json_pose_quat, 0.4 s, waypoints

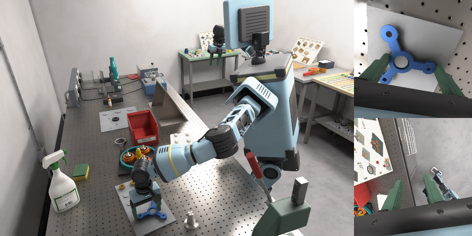R 367 -250 365, 19 -1 -98, -69 -72 -12, 41. L 293 726 27, 1 0 -100, 58 82 0, 90. Base. Camera -192 1319 833, 43 -78 -46, -89 -46 -5
{"right": {"position": [0.367, -0.250, 0.365], "rotation": [0.029, -0.922, 0.376, -0.089], "gripper": 0.041}, "left": {"position": [0.293, 0.726, 0.027], "rotation": [0.003, 0.304, 0.953, 0.001], "gripper": 0.090}, "base": [0.000, 0.000, 0.000]}

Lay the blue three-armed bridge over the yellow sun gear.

{"left": {"position": [0.300, 0.719, 0.051], "gripper": 0.080}}
